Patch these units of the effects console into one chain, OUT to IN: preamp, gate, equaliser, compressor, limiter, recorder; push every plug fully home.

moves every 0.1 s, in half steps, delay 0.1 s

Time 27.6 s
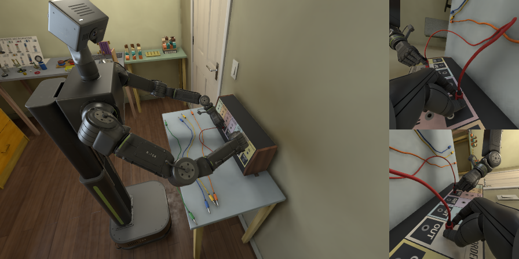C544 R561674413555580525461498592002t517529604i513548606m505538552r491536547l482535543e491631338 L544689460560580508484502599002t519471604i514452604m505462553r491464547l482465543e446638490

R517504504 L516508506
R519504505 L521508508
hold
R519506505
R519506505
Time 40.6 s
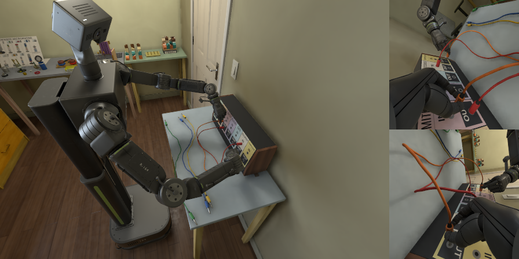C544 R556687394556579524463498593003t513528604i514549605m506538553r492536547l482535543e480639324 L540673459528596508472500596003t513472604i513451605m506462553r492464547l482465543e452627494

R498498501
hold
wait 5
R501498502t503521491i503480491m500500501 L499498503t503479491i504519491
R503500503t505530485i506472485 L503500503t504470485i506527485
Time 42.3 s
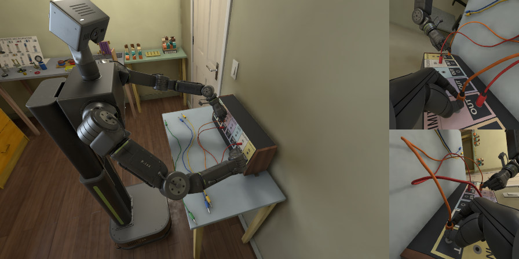C544 R560688395556580524463498593002t516529604i514549605m506538553r492536547l482535543e483639332 L544673460547587514472500596001t515470604i514452605m506462553r492464547l482465543e448630495

R537512510t500528486i506470483 L536514513
R537512510 L536516513
hold
R519506505 L518512507
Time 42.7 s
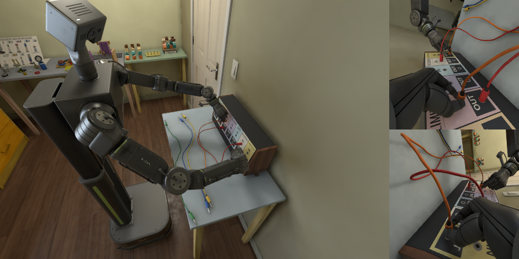C544 R563688396555580524463498593002t518529604i514548605m506538552r492536547l482535543e485638335 L547674461550585515472500596001t518471604i514454604m506462553r492464547l482465543e450630493

hold
hold
hold
R515506504t499522491i504477489 L513512505t499477490i504521489
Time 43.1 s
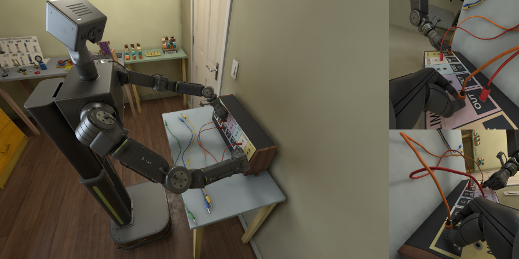C544 R563688396556579524463498593002t518529604i514548605m506538552r492536547l482535543e485638336 L547674461551585515472500596001t518471604i514454604m506462553r492464547l482465543e450630493

R510506502t499508497i501492497 L508510503t499492497i501508497
R507504501t500499500i500501500 L503510503t500501500i500499500
R502504499t500499500i500501500 L501508502t500501500i500499500e492498512
R500502500t500498500i500501500 L496506502t500501500i500499500
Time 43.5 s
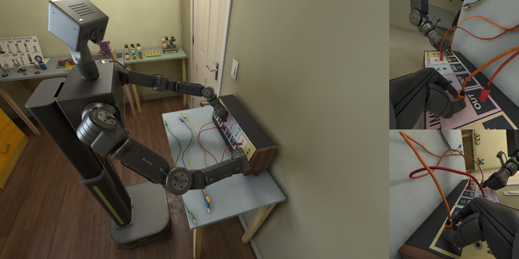C544 R563688396556579524463498593005t519527604i514550605m506538552r492536547l482535543e485638334 L547674461551585515472500596004t518474604i514452604m506462553r492464547l482465543e449630494

R493498499t499498500i499501500 L492500501t500501500i500498500
R488486497t498495500i499505500m500500501r500499501l500500501 L487484499t499505500i500494500m500500501r500501501l500500501
R484474494t496495500i499507500m500500502r500500503l500500502 L478466501499500498500t497506500i499492500m500500503r500500503l500501503
R475462487499506498500t496496500m500500505r500498505l501498504 L455450513495502493500t496504501i499492501m500500505r500501504
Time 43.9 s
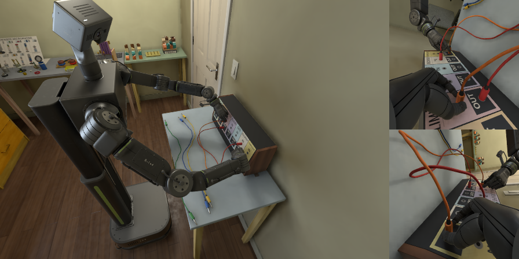C544 R563687396556579524463498593011t517523604i513555605m506537553r492536548l481535544e484638331 L546673461551585515472500596011t517478604i514446604m506462554r492464548l482466544e448629497

R467456479498516496500t496498500i500503500m500498507r500499503l501497504 L430446530490502487500i499496501m500500505r500503504l501501504
R454462470498528494500m500499506r500498503l500499504 L405468552484498478500t498500500m500500505r500502503l501501503
R447474462498538494500m500499503r500499503l500500503 L392494568483490470500i500501500m500501504r500501504l501501503
R442484455499542494500m500500502 L396516573487472469500t499500500
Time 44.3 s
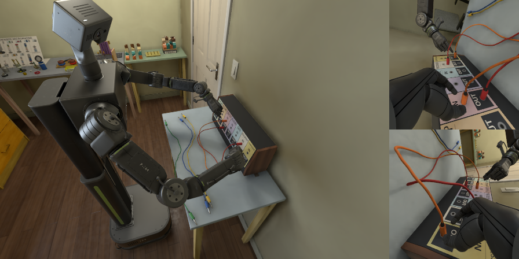C544 R557682391560578514476501597014t513521604i513558605m506536560r492534553l482533549e478637319 L534667468559580510471509595014t514479604i513442605m506463560r492466553l482467548e433631509

R439490454499544492500 L406526564493456468500t499500500
R440494452499546492500r500500501 L416532553498446470500m499500501l500500501
R441498454499546492500m499501501r500500501 L422532547503440472500
R442500451499546492500 L427532549508436477500
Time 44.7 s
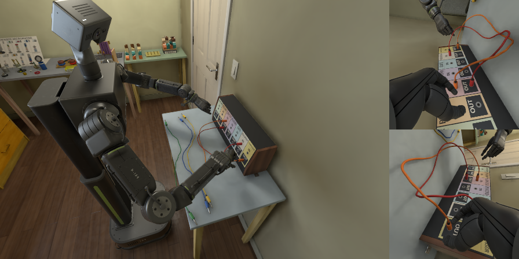C544 R548681383565576497501502600014t513521604i513558605m506536561r492534555l482533550e469638308 L520671478567570526449518584014t513479605i513442605m505464562r492466555l482467550e411640513

R444502450499548492500 L429534552513432484500
R446504449497548493500m500500501 L433536557514428492500
R447506449496548491500 L436538558514426498500
R447508449496548491500 L438540557513426505500
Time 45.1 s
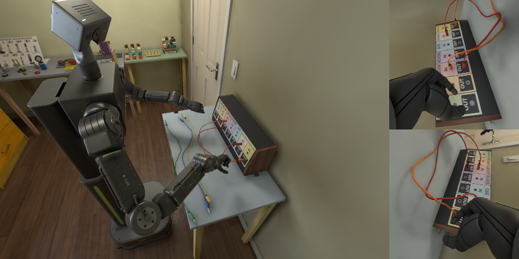C544 R539681374565573480527503596014t513521604i513558605m505536562r492534555l482533550e457643304 L510676487557563553423518561014t513479605i513442605m505463562r492466555l482467550e396656499

R447512449496550491500 L440540554511426510500e470568376
R447514449497550493500 L443540551508428514500
R447518449497550493500 L445540545504428515500
R447522449497550493500 L447540544503428516500
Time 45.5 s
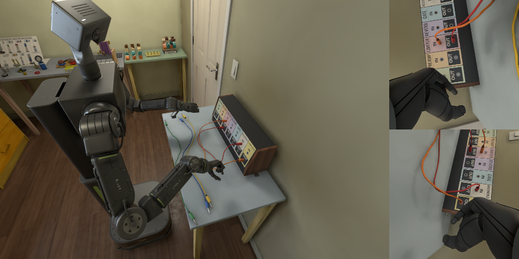C544 R530683365560570462551502586014t513521604i513558605m505536562r492534555l482533550e445650305 L500682496528563573404510528014t513479605i513442605m505463562r492466555l482467550e392665481

R448528450494550492500 L449540544499428518500
R450534454494548492500 L450542546498428516500e536516437
R453540457495548493500 L452542545497430512500e540510450
R460544463495544493500 L455542543498434510500
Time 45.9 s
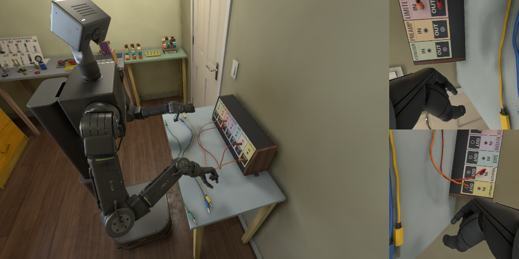C544 R522688357551567446572501569014t513521604i513558605m505536562r492534555l482533550e433656310 L491689504493565576401502489014t513479605i513442605m505463562r492466555l482467550e397669470

R468546470496540495500 L459540537498442505500
R476544480497528497500 L466536532499456503500
R484542487497518497500 L470534526501470502500
R489532494 L477528518
